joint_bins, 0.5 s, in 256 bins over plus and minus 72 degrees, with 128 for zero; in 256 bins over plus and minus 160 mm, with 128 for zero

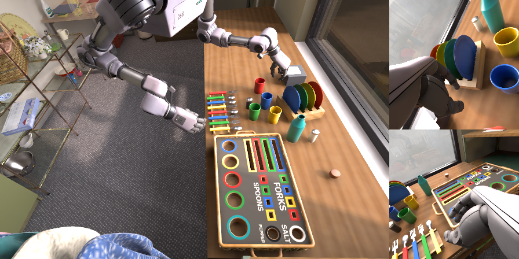R joints -59 3 139 40 -40 15, 177 -156 213, 9 72 -69, 96 -25 -14, 26, tips 15 26 125, 22 67 125, 5 67 125, -13 68 122, -33 68 109. L joints -18 15 114 7 -62 -2, 373 349 152, -6 14 -99, -99 11 7, 13, tips 15 -27 125, 22 -66 126, 5 -43 74, -11 -40 66, -27 -38 59. Torso joints 653. Base. Camera 519 -647 851, -39 51 -77, 85 51 -9

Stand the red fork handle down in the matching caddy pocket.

128 128 128 128 128 128 69 128 128 128 128 128 128 128 128 128 128 128 128 128 128 128 110 140 134 165 131 112 33 128 128 128 128 128 128 128 128 128 128 128 128 128 128 128 128 128 128 128
